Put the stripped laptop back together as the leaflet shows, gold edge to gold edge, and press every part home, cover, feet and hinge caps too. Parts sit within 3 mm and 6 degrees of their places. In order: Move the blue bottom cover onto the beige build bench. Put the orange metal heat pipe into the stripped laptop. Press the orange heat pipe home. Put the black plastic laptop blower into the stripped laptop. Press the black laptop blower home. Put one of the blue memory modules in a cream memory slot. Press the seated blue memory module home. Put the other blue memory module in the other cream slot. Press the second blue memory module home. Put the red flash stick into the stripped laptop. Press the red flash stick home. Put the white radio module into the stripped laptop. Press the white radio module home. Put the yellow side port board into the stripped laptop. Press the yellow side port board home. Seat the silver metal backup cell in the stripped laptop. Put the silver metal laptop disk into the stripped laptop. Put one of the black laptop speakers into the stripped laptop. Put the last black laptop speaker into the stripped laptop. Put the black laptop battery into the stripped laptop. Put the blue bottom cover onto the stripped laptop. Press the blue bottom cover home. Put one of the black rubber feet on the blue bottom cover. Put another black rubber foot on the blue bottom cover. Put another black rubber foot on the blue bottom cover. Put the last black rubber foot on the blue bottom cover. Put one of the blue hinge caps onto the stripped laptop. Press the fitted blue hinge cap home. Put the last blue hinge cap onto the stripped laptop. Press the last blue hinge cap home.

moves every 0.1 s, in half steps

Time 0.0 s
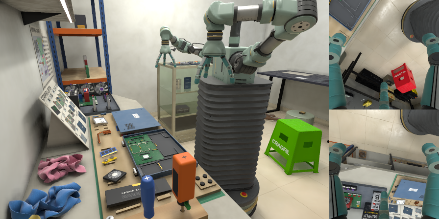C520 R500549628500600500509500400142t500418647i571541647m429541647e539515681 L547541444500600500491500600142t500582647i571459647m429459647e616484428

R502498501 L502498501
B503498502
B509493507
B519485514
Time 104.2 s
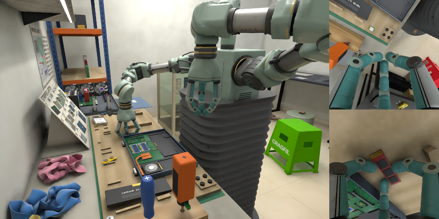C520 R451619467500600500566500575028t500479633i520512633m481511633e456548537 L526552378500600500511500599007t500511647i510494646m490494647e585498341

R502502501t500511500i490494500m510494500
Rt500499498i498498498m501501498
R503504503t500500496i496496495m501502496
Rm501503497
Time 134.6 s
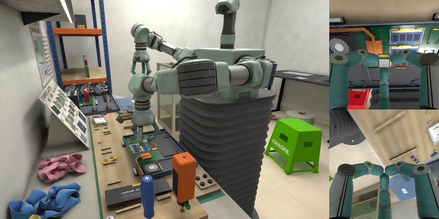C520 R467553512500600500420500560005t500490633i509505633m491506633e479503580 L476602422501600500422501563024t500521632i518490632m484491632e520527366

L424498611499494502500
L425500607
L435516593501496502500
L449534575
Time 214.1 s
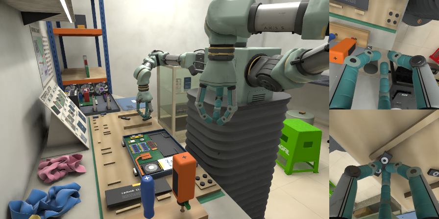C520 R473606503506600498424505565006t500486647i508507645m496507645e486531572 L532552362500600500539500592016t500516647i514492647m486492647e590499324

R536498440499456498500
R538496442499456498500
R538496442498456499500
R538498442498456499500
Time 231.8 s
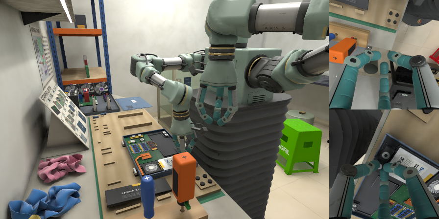C520 R518608410511599504407511465005t500482646i506504645m494504646e473530464 L532552362500600500539500592016t500516647i514492647m486492647e590499324

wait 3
R499498504
R498498506
hold
R501498504
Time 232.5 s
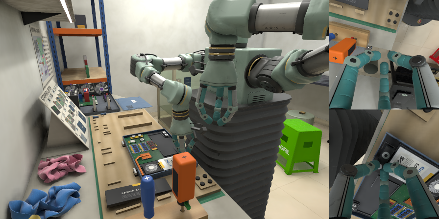C520 R517608411511599504407511465005t500482646i506504645m494504646e473530464 L532552362500600500539500592016t500516647i514492647m486492647e590499324

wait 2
R503500503500498500500
R503504503502496501500
R503508503502494501500
R503510503
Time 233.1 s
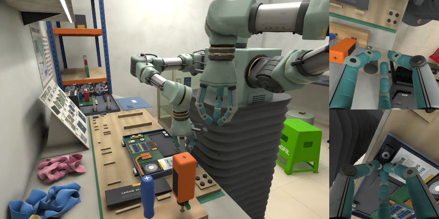C520 R518609411510599505408511463005t500482646i506504645m494504646e474530464 L532552362500600500539500592016t500516647i514492647m486492647e590499324

R503510503
R501508502
hold
R501504502
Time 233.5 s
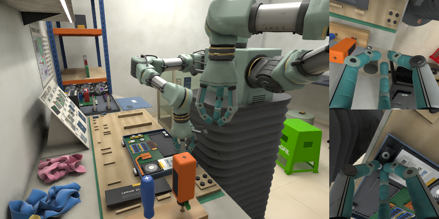C520 R518610411510599505408512462005t500482646i506504645m494504646e474531463 L532552362500600500539500592016t500516647i514492647m486492647e590499324

R501498502
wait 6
R501496502
R501494502498502501500
R501496502
R501500502
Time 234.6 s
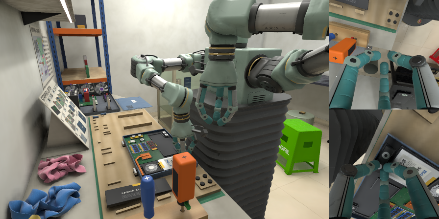C520 R518610411510599505408511463005t500482646i506504645m494504646e474531464 L532552362500600500539500592016t500516647i514492647m486492647e590499324

R501502502
R501504504
R501498502
hold
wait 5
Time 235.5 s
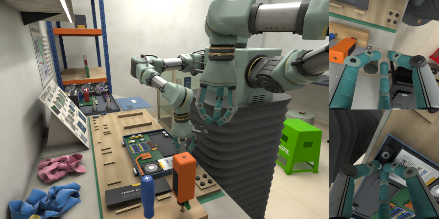C520 R518610411510599504408511463005t500482646i506504645m494504646e474531464 L532552362500600500539500592016t500516647i514492647m486492647e590499324

R501496502499502504500
R501494504498504506500
R501494504498504506500
R501498504499504504500
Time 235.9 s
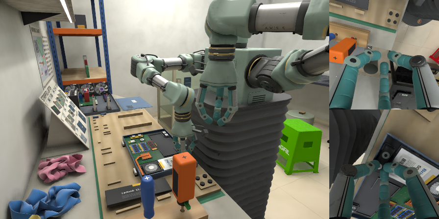C520 R518610411507600503407508465005t500482646i506504645m494504646e474530463 L532552362500600500539500592016t500516647i514492647m486492647e590499324

hold
R501502502
R501504502
R501504502
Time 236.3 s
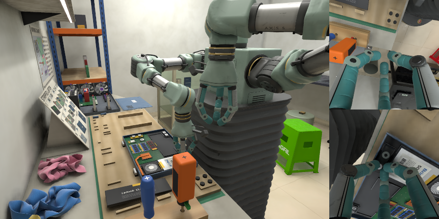C520 R518610411507600503406508466005t500482646i506504645m495504646e474530463 L532552362500600500539500592016t500516647i514492647m486492647e590499324

R501506502
R501498502
R501496502
hold
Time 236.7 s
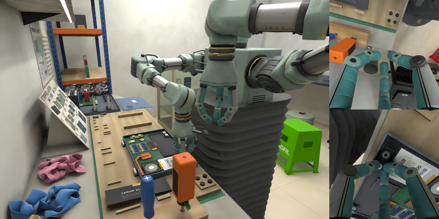C520 R518610411507600503406508465005t500482646i506504646m495504646e474531463 L532552362500600500539500592016t500516647i514492647m486492647e590499324

hold
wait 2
Ri489493493m511493493
Rt500506497i496497496m504497496
Rt500500499i506503500m494503500
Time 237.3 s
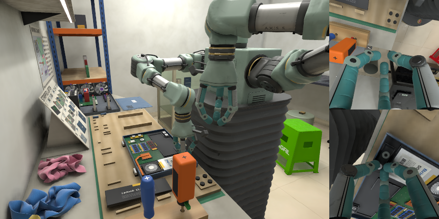C520 R518610411507600503406508465005t500482646i506504645m494504646e474530463 L532552362500600500539500592016t500516647i514492647m486492647e590499324

Rt500497500i512506501m488506501
Rt500497501
hold
Ri504503501m495503501
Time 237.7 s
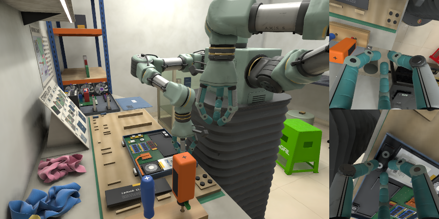C520 R518610411507600503406508466022t500479647i516509646m484509646e474530463 L532552362500600500539500592016t500516647i514492647m486492647e590499324

Ri503502501
Ri503502501m496502501
R501496502i503502501m497502501
R501490502
R501484502
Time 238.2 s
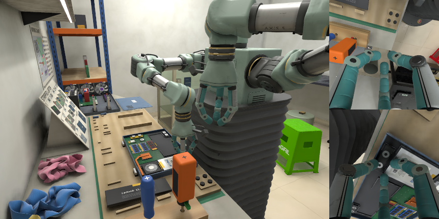C520 R518609411507600503406508466028t500479647i519511647m481511647e474530463 L532552362500600500539500592016t500516647i514492647m486492647e590499324

R501482504i500500501m501500500
R501486504i499499500
Rm502499500
Ri499499499
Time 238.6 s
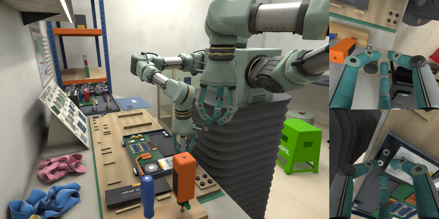C520 R518608411507600503406508466027t500479647i519511647m482511647e474529463 L532552362500600500539500592016t500516647i514492647m486492647e590499324

hold
hold
R502496501498500501500t500506500i495497500m505497500
R507498498497500503500i491495500
R509498496t500506500i496498500m505497500
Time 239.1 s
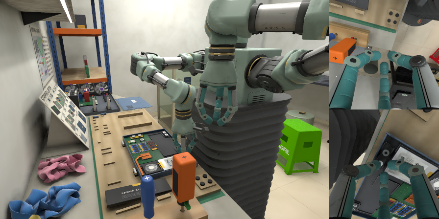C520 R518608411506600502406506466015t500484647i513507647m486508647e474528463 L532552362500600500539500592016t500516647i514492647m486492647e590499324

R512500495498500506500t500506500i495497500m505497500
R512500495498500506500t500505498i494497497m507496497
R512502495496500507500t500501500i499500500m502499500
R509502496496500505500t500504498i495497497m505497497
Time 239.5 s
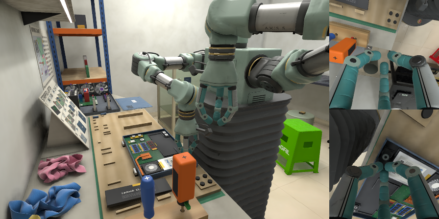C520 R520608409503600501406503465005t500489646i509505646m491505646e476528461 L532552362500600500539500592016t500516647i514492647m486492647e590499324

R506504500496500505500t500499501i501501501m499500501
R504504501496500505500t500503498i496498498m505497497
R503506503t500499501i502501502m498501501
R501506502i501501501
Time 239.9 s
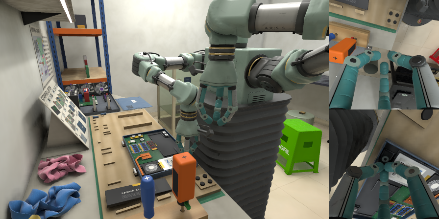C520 R520609409500600499406500466003t500490646i508505646m492505646e476528459 L532552362500600500539500592016t500516647i514492647m486492647e590499324

R501506502
R501504502
R501504502
R501504502
R501504502
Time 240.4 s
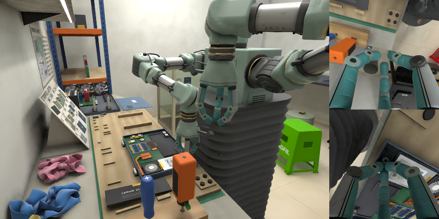C520 R520610409500600499406500465005t500490646i509505646m491505646e476529459 L532552362500600500539500592016t500516647i514492647m486492647e590499324

R501506502
hold
R499498502m500500501
Rt500499501i501500501
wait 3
Rt500499500
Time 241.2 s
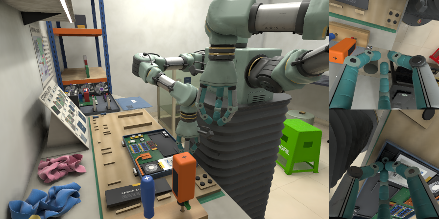C520 R520610409500600499406500465004t500490647i509505647m491505647e476529459 L532552362500600500539500592016t500516647i514492647m486492647e590499324

R501492502500504500500 L499498504t500506500i506496500m495497500
R501476502500518500500m499501500 L493504502500496500500t500515500i513492500m487492500
R501454504500538500500 L486510504500494500500t500522500i519489500m481489500
R497430510500560500500 L480516505499490502500t500525500i522487500m477487500
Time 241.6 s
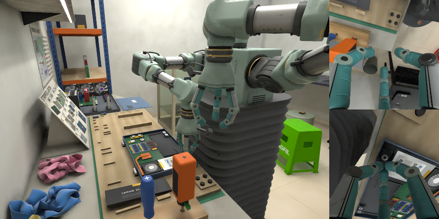C520 R520606409500600499402500478006t500489647i509505647m491505647e476527460 L530554362500600500537500593051t500535647i528484647m472484647e589499324

R492416519500574500500t500501500 L474520505499488502500t500520500i519489500m481489500
R485410531500582500500 L467524505499484502500
R478416548500586500500 L461530505499482502500
R469426562500588500500 L457534504499482502500
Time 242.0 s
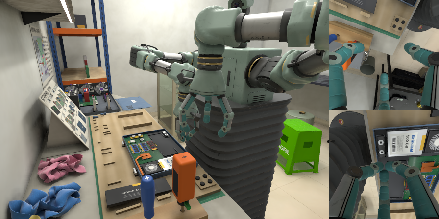C520 R517591415500600499404500526005t500490647i509505647m490506647e473521466 L524559362499600500528500596084t500550647i543475647m457475647e584500324

R464440573500588500500 L455536504499480502500
R460450580500588500500e464494585 L455536505499480502500
R459456584500588500500 L455536505499480502500
R458460586501588498500 L455534505499480504500
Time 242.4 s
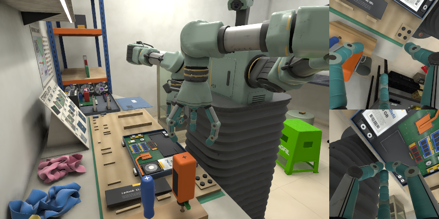C520 R510583428499600499430500571005t500490647i509505647m490506647e467518480 L516565363499600500516501599085t500550647i544475647m456475647e577502325

R456460585501588498500 L455534504499480504500
R456462585500586500500 L455536504499478504500
R458462586502586501500 L455536504499478502500
R458462586502586501500 L455536505499480502500
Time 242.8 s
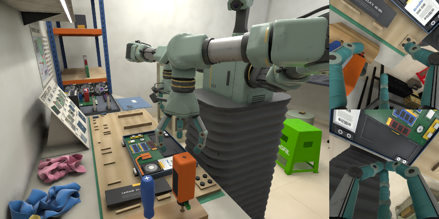C520 R504577440499600499468501595005t500490647i509505647m490506647e463517498 L509571363498600499505501600085t500550647i544475647m456475647e569505326

R458460586502588501500 L455534505499480502500
R456460585500588500500 L453536505499480504500
R458460586500588500500 L453536503499480504500
R458460586500588500500 L455536504499480502500
